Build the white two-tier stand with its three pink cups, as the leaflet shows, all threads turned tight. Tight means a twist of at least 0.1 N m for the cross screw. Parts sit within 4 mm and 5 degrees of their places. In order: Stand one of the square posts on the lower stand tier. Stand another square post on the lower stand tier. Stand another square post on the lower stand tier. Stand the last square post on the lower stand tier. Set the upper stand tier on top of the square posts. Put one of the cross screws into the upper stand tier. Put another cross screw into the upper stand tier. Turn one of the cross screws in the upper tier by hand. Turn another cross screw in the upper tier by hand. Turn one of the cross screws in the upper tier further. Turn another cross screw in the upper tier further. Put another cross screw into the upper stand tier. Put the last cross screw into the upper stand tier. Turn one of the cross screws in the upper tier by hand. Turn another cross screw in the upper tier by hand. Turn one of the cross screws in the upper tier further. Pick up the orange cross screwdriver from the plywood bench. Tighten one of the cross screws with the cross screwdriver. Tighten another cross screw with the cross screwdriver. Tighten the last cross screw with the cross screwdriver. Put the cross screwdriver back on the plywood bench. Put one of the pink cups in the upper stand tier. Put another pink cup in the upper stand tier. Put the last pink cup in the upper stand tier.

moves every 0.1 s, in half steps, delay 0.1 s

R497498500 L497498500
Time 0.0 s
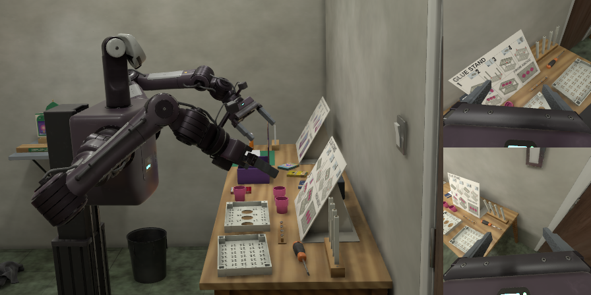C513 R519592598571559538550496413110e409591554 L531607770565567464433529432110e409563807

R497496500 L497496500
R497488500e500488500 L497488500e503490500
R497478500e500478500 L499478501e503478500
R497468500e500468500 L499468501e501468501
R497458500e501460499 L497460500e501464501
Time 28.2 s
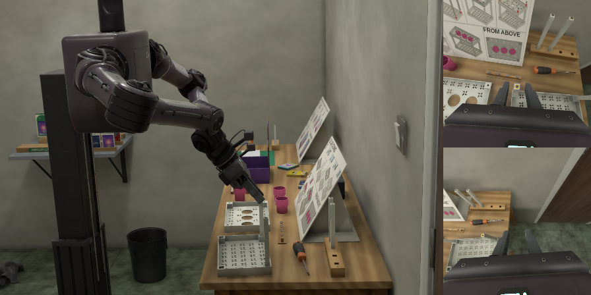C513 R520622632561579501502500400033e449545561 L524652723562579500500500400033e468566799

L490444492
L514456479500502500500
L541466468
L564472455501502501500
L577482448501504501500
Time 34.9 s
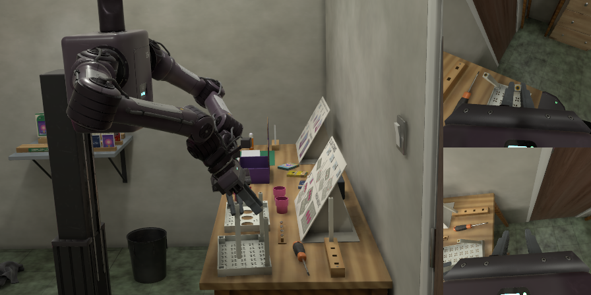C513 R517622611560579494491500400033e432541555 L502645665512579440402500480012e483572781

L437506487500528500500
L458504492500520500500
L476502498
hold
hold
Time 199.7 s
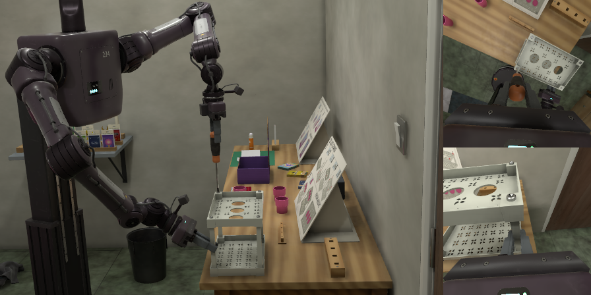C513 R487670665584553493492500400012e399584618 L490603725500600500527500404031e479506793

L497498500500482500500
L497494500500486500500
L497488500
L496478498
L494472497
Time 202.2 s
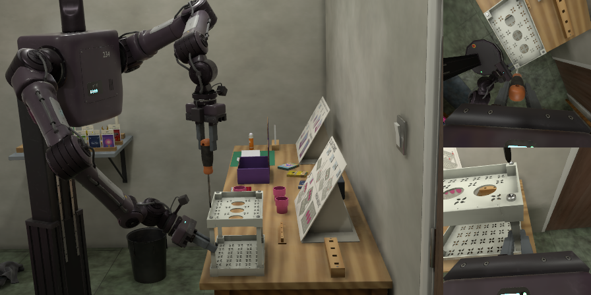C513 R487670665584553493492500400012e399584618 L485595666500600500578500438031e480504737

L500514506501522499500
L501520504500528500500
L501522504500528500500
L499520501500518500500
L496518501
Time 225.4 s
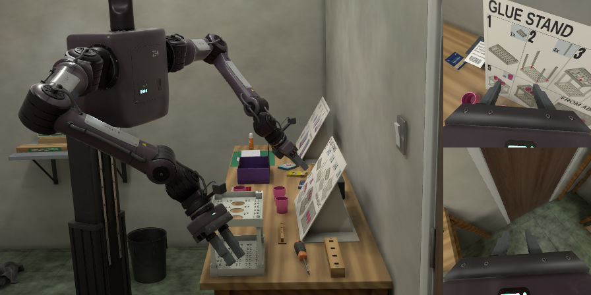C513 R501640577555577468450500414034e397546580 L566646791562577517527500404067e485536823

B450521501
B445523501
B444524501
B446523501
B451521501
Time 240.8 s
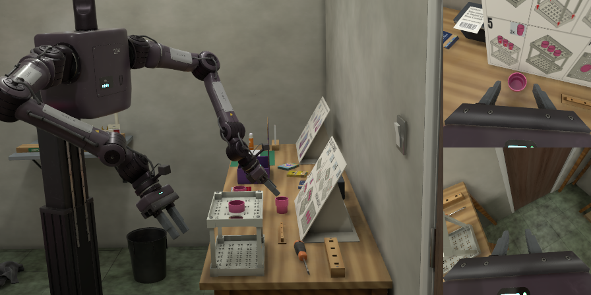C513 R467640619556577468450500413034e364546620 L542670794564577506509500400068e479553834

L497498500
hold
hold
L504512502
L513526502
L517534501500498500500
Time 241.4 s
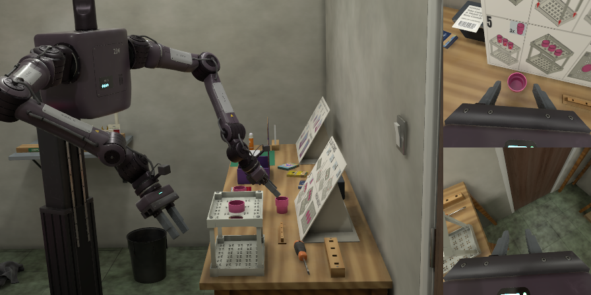C513 R466639619556577468450500413034e364546620 L543673794564577506509500400068e480554833

L518536502
L517532504
L513524502
L506510500
hold
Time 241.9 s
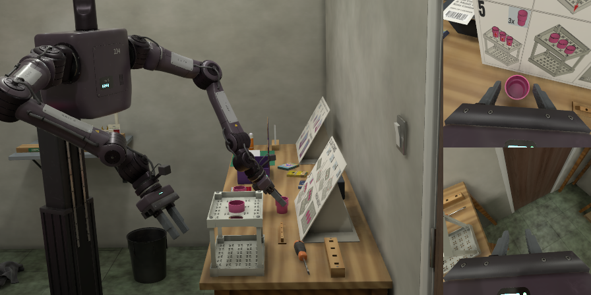C513 R467640619556577468450500413034e364546620 L548681795564577506510500400068e481561826

L499498501
L499498501500500497478
hold
hold
hold
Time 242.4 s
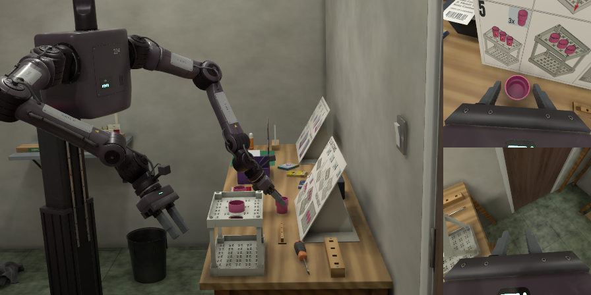C513 R467640619556577468450500413034e364546620 L548681795565576506510500400068e481561825

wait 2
L497498500500500500496
hold
L499492501
L499478501
L496460493500502500500
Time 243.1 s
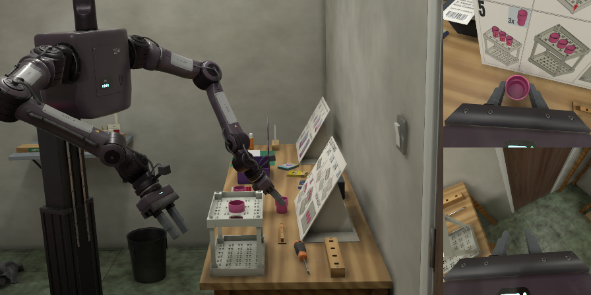C513 R467640619556577468450500413034e364546620 L548681795564576506510500400048e481561826

L491446478500508500500e505462517
L483438458500514500500
L476436438500520500500
L471436424500524500500e493478522
L470436419500524500500
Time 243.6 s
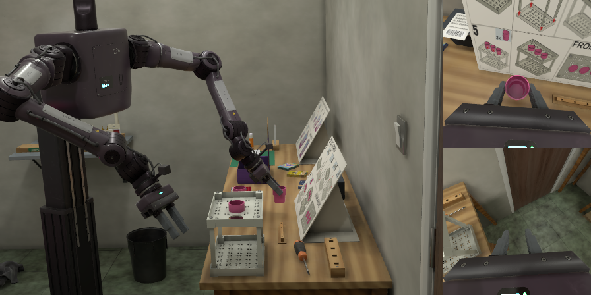C513 R467639619556577468450500413034e364546620 L545668788565576501502500400048e481551831

L469438422500524500500
L472436420500526500500
L471436421500526500500
L468436421500524500500
L468438421500524500500
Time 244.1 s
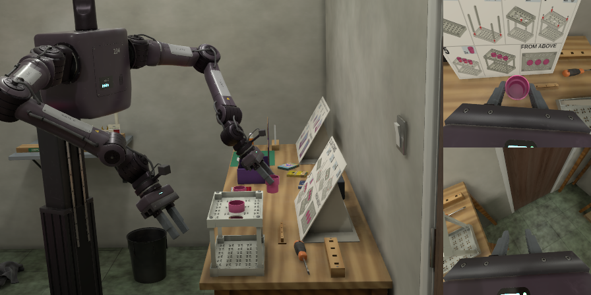C513 R466640619556577468450500413034e364546620 L538651766563576486478500402048e481546835

L470440419500526500500
L467442416500526500500e518482472
L467448414500526500500e523482463
L466456409500526500500
L463464406499526501500
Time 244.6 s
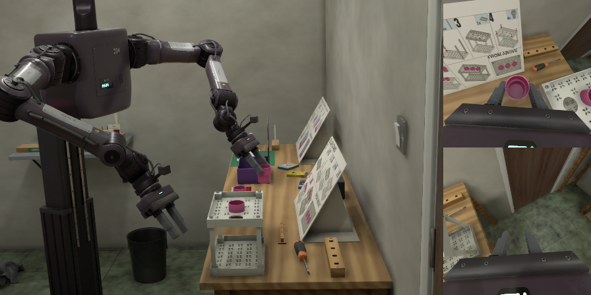C513 R467639619556577468450500413034e364546620 L528633741557576470453501412048e484541830

L460474406499526501500
L460482406500526500500
L460488403500526500500e523500427
L460494403500526500500e520498422
L460496403500526500500
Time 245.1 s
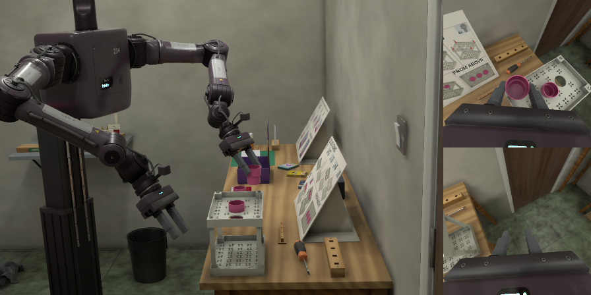C513 R466640619556577468450500413034e364546620 L518627714548577457433500426048e490541814

L459498405500524500500
L459498405499524499500
L459498405497526500500
L464504416499524501500
L472516436500522500500
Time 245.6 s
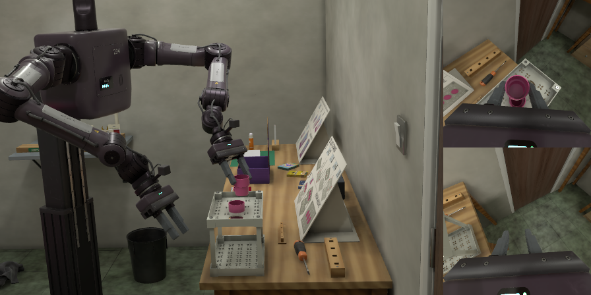C513 R466640619556577468450500413034e364546620 L508627689538577448418501442048e493543794

L480524461500518500500
L489526485500512500500
L497520500499506499500
hold
hold
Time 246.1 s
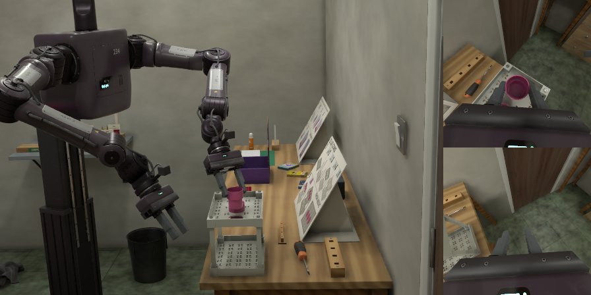C513 R466640618556577468450500413034e364546620 L503633676528577443410501456048e491546785

hold
hold
L499498501
hold
L500498506
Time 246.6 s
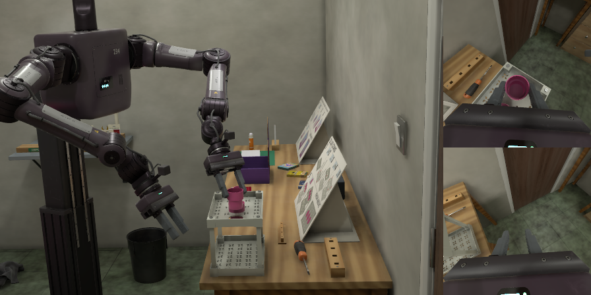C513 R466640618556577468450500413034e364546620 L503633676529577442410501457048e491546785

L500498506
hold
hold
L497510503
L497520503499502501500
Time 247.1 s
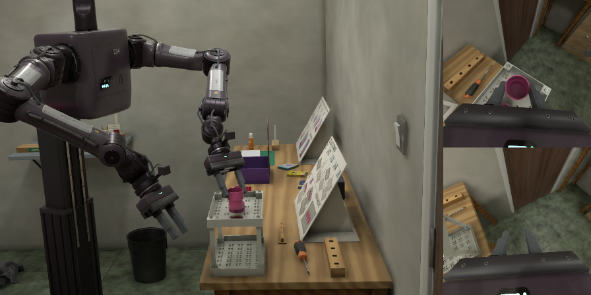C513 R466640619556577468450500413034e364546620 L503633676529576442410501457048e491546785

L497530503
L498534504
L497530506
L498522504500500500500
L500524503
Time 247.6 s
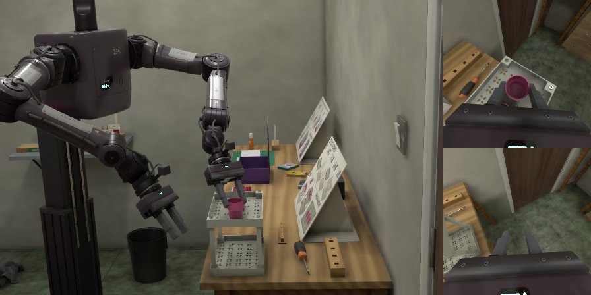C513 R466640619556577468450500413034e364546620 L503642676528576442410500457048e490550784

L498528504
L500526503
L497520503e495508486
L498510504
L500500503
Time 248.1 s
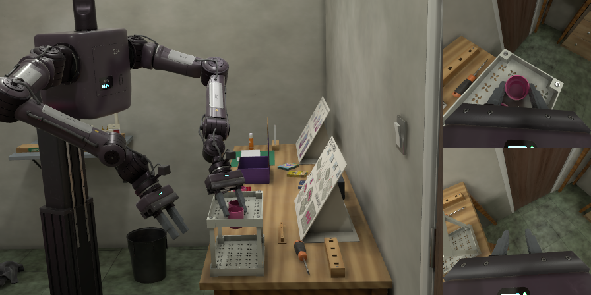C513 R466640619556577468450500413034e364546620 L503649676527577442409500457048e489554782

hold
hold
L500498503500500500510
hold
hold
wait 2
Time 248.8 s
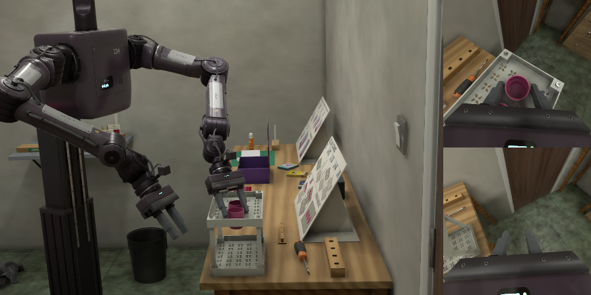C513 R466640619556577468450500413034e364546620 L503649676527577442410500457058e489554782

hold
L497492506
L497478508
L495456513
L491432519
L489430529
L491450541
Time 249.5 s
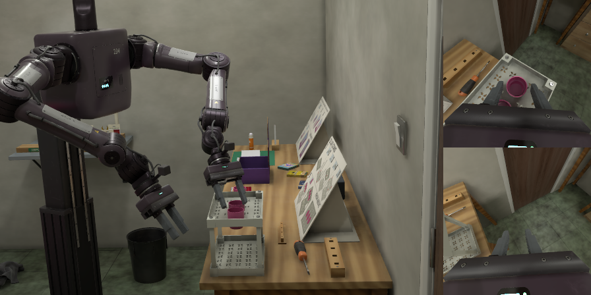C513 R466640618556577468450500413034e364546620 L502640679527577442410500457058e491549786

L495478559
L498500581
L500514598
L500518606e491490585
L500518606500500500503
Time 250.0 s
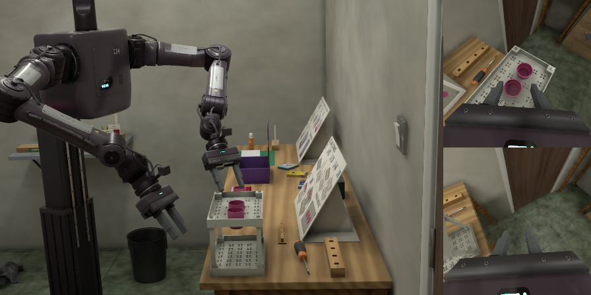C513 R466640618556577468450500413034e364546620 L501635696527577442410500457058e492544804

L498516605
L497518606
L498520608
L500520606e451508591
L500520606500498500500
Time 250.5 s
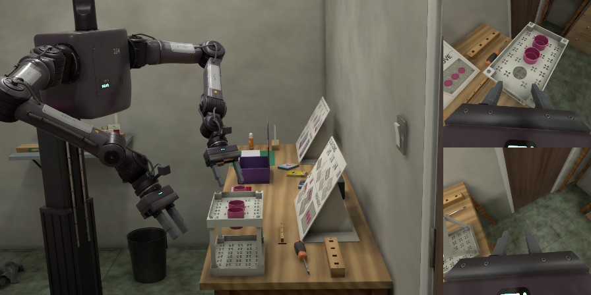C513 R466640619556577468450500413034e364546620 L501640725527577442410500457061e484542829

L500520606501492501500
L500522606504486504500e446498563
L501526605505480506503e444500560
L501528605505474506500e450498546
L500528600505468506500e462488535
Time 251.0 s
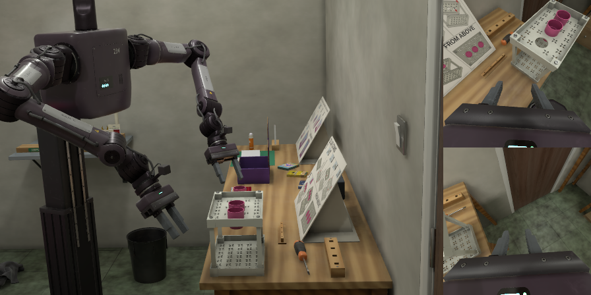C513 R466639619556577468450500413034e364546620 L501646755531579447414499448061e468542850

L502526593505464506500
L502524585507464505500
L499524576506464503500
L501524572504464502500
L501524572504462502500
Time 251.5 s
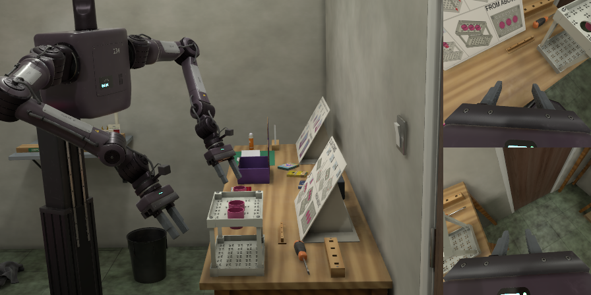C513 R467640619556577468450500413034e364546620 L502653779542583463435498424064e459540857

L501522572504462502500
L501522572503464500500
L501522572503464497503
L500522574503462497500
L500520571502462496500
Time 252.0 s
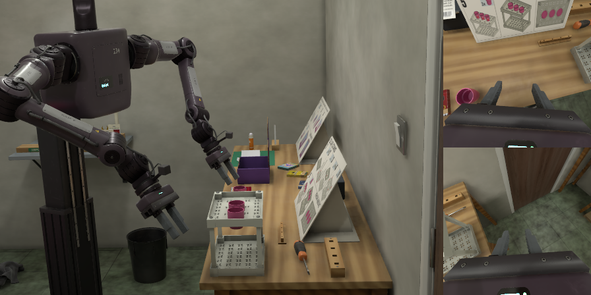C513 R467640619556577468450500413034e364546620 L503660799551584482466500406064e457540859

L500520571500464494500
L498522572500464494500
L500520574500464492500
L500520571500464492500e502516496
L500520571499464490500
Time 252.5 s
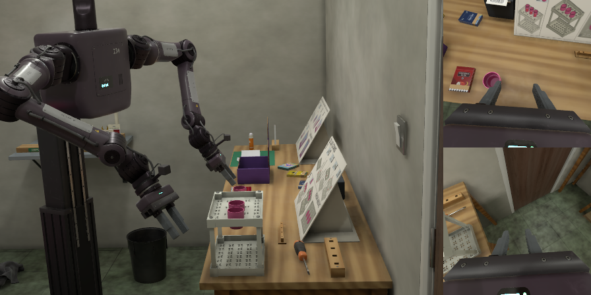C513 R467639619556577468450500413034e364546620 L503666819558581502501501400067e457542858

L499518564499470490500
L499512550500478492500
L497508530500486494500
L497502511500494497500
hold
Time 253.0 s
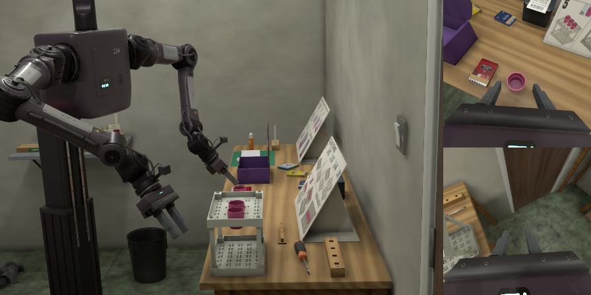C513 R467639619556577468450500413034e364546620 L503671834562577516525500403067e458546857

hold
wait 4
L497498497
hold
hold
L499500501
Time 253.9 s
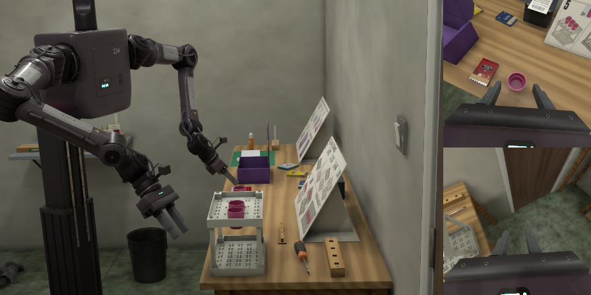C513 R467639619556577468450500413034e364546620 L503670834562577516526500403067e458546857

L503506503
L508518503500498500500
L514530503
L518536505
L517534506
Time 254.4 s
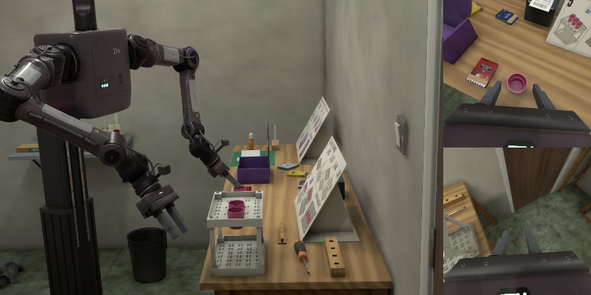C513 R466639619556577468450500413034e364546620 L505674835562577517527500404067e460549855

L513528505
L508518503
L501508501
hold
L497498500
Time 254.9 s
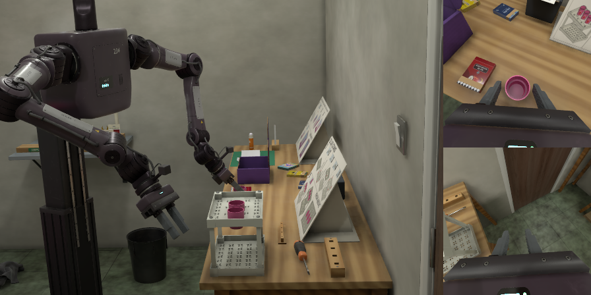C513 R467639619556577468450500413034e364546620 L509681836562577517527500404067e463554852

L497498500501500499479
hold
hold
hold
hold
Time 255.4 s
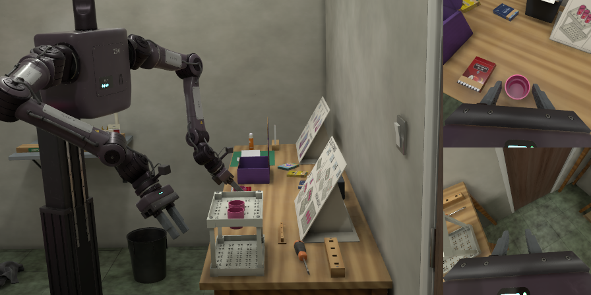C513 R467640619556577468450500413034e364546620 L509681835562576517527500404058e463554852

L499498501500500500496
hold
hold
L499490499
L499478499
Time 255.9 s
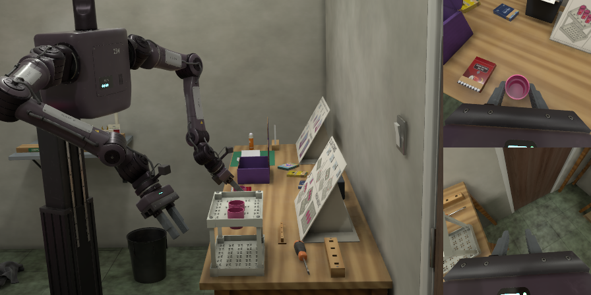C513 R467639619556577468450500413034e364546620 L509681836562576518527500404048e463554852

L498464491500502500500
L497450476500506500500
L498446450500512500500
L498448426500518500500
L498448409500522500500
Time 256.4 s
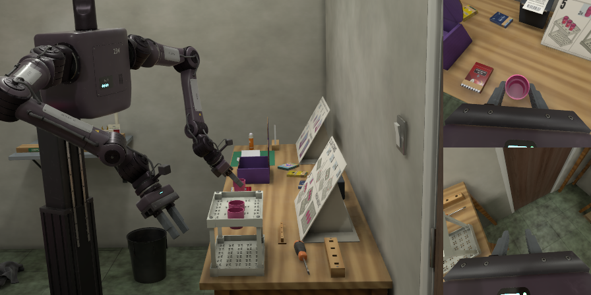C513 R467639619556577468450500413034e364546620 L509672832562577516524500403048e460547856

L497448405500524500500
L499448404499524499500
L498450407500522500500
L498450407500522500500
L497450405500524500500
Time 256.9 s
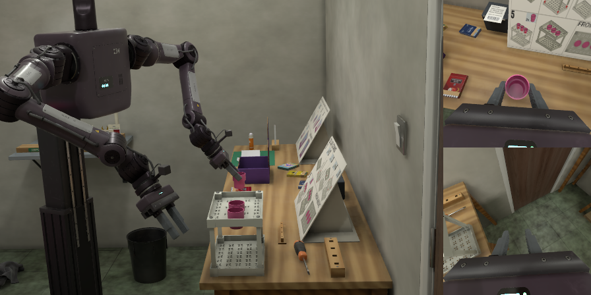C513 R467640619556577468450500413034e364546620 L509657804564577501501501400048e459544857

L496448404499524499500
L496448406499522499500
L496450406500522500500e523502484
L496450406499524501500e528502477
L497448405499524501500e532504470
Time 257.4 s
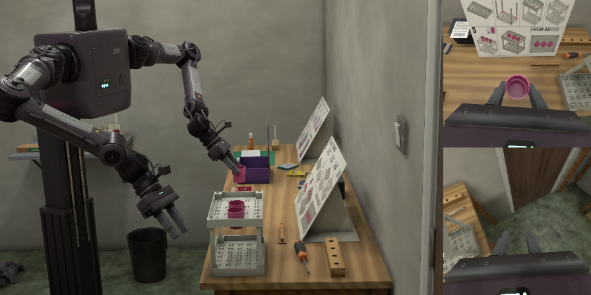C513 R467640619556577468450500413034e364546620 L508645781563576488481501402048e462544855

L494450405500522500500
L496454404500522500500
L494460402500524500500
L495468399500524500500
L495480396500524500500
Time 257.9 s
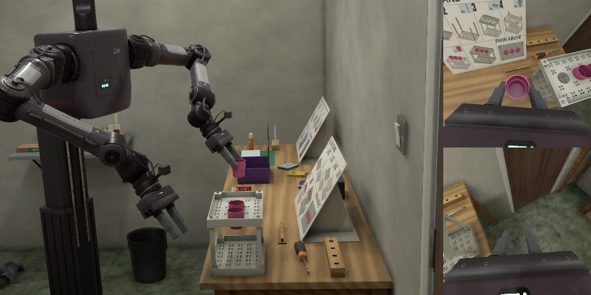C513 R467640619556577468450500413034e364546620 L508631754559576474460500408048e472547845

L496492395500526500500e549518423
L493504395500526500500e545516418
L495512399500524500500
L494520405499522501500
L494520422499518501500
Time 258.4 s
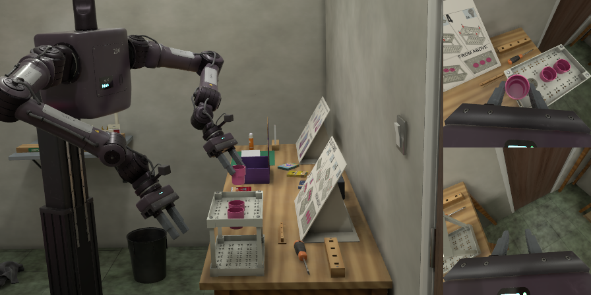C513 R467640619556577468450500413034e364546620 L507630722551577461438501422048e485552824

L494514449500512500500
L497508476500508500500
L497502494
hold
hold
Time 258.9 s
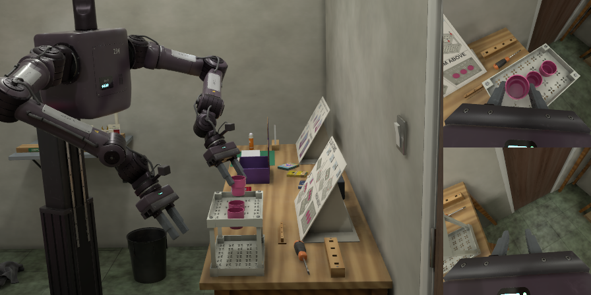C513 R466640618556577468450500413034e364546620 L506633709546577456430501429048e487555814

hold
hold
hold
L501500504
hold
hold
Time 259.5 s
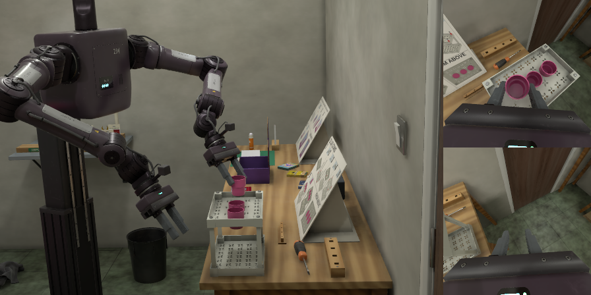C513 R466640619556577468450500413034e364546620 L506634709546577455430500429048e487555814

hold
L496508504499500499500
L494520503
L496530504
L496534504
L496530504
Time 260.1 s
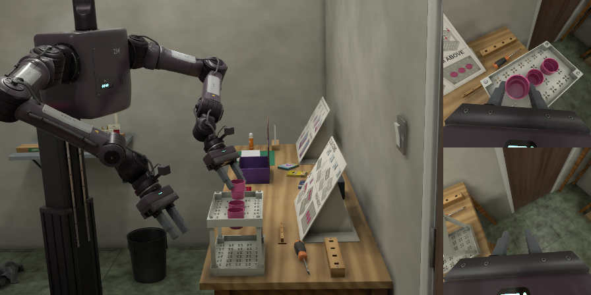C513 R466640619556577468450500413034e364546620 L505637709546577455430500429048e487557814

L497524503
L500524503
L499528501
L499526501
L497520503
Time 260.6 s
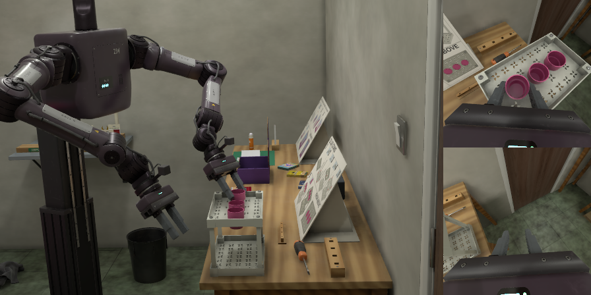C513 R466640619556577468450500413034e364546620 L505646709546577455430500429048e486560812

L498510504
L500502503
hold
hold
L500500503500500500510
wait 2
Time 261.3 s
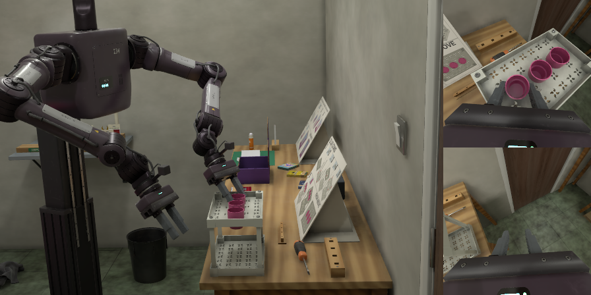C513 R466640619556577468450500413034e364546620 L505649709546576455430500429048e486561812

hold
hold
hold
L497494503
L494482505
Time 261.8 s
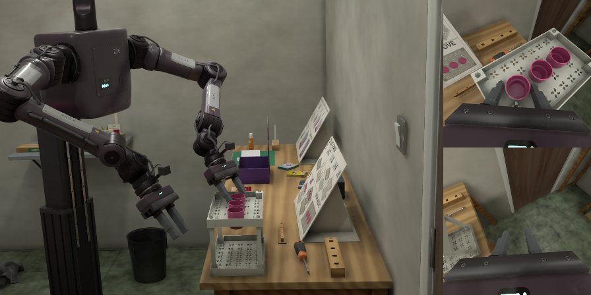C513 R466640619556577468450500413034e364546620 L505649709546577455430500429058e486561812

L493466507
L488440514
L479420522e503468530
L467420538e498466540
L457430553e489470550
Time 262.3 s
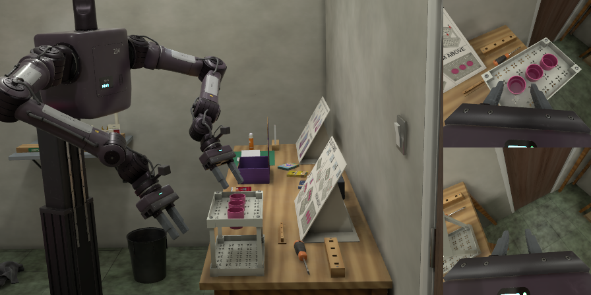C513 R466640619556577468450500413034e364546620 L502634713546576455430500429058e486556817

L446442566e482474560
L440446571e476474563
L442450572e470474562
L446452566e471474557
L458466549e477480540
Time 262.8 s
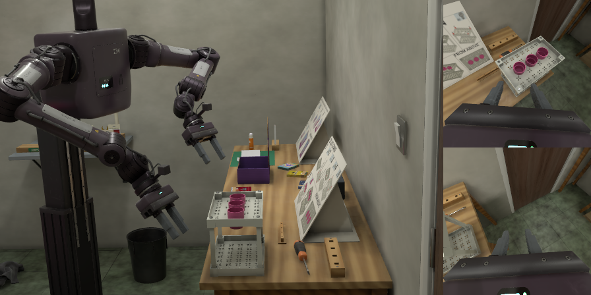C513 R466639619556577468450500413034e364546620 L487619731546576455430500429058e480548834

L475480531
L488490516
hold
hold
hold
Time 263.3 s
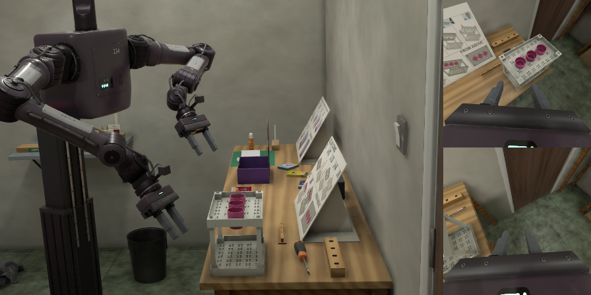C513 R467640619556577468450500413034e364546620 L482615736546577455430500429058e476545841

hold
hold
hold
hold
L499500501
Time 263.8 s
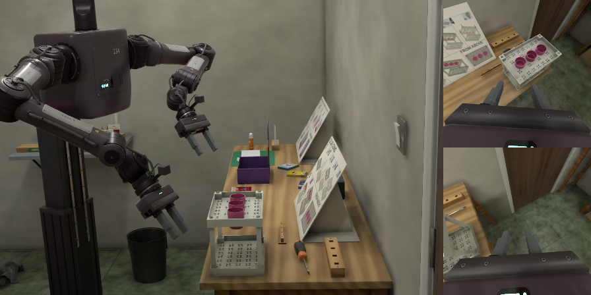C513 R466640619556577468450500413034e364546620 L482615736546577455430500429058e476545841

hold
hold
hold
hold
hold
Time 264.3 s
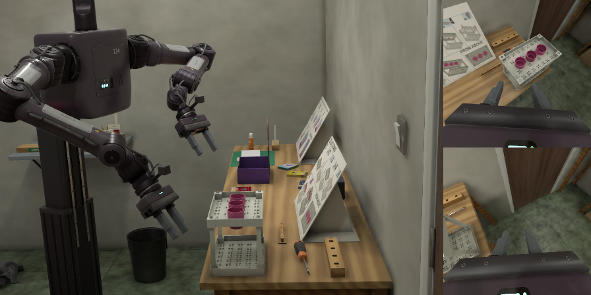C513 R466640619556577468450500413034e364546620 L482615736546577455430500429058e476545841

done
